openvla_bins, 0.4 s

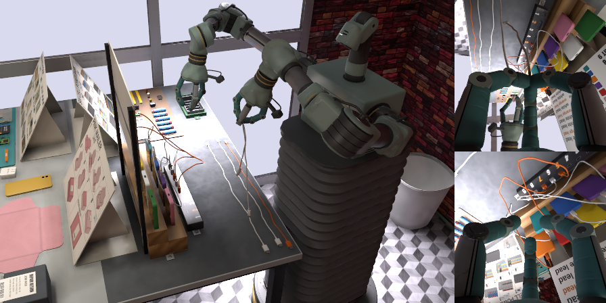R -131 -165 1613, -20 88 43, -68 19 -71, 30, tips 0 -23 147, 20 11 147, -20 12 147. L 39 -87 1338, -39 66 64, -37 53 -77, 0, tips 0 7 134, 7 -4 134, -6 -3 134. Base. Camera 1116, 3 -81 -59

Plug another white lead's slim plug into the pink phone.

160 166 101 123 128 134 54 128 128 128 128 128 128 128 128 128 100 96 92 129 127 140 0 128 128 128 128 128 128 128 128 128 128 128 128
